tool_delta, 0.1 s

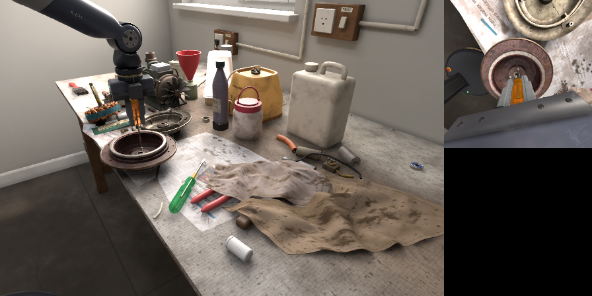R -242 334 748, 0 100 -1, 88 1 48, 19. Base. Camera 461, 0 49 87, 100 0 0

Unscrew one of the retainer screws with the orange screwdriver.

R501498504500501440481 B500500500
